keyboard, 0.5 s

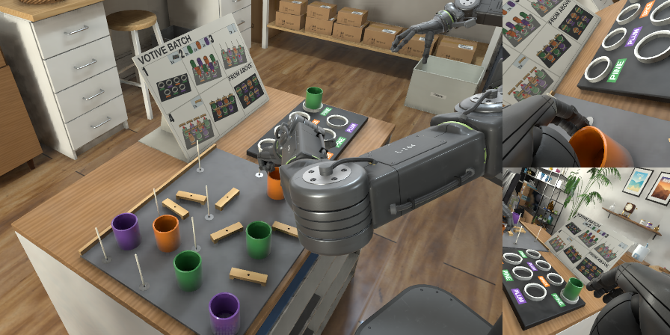R 479 475 1149, -34 90 -28, -94 -34 5, 81, tips 13 -10 103, 18 89 104, 3 90 105, -11 90 102, -24 88 86. L 66 602 727, 0 100 0, 46 0 -89, 46, tips 13 -8 104, 20 -66 105, 5 -66 105, -8 -34 50, -17 -33 45. Base. Camera 662, 0 62 79, 100 -1 0

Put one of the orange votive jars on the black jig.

L> d8 r28 w34 x15 thumb -1 -1 0 ring 0 0 -2 little -1 -1 -2
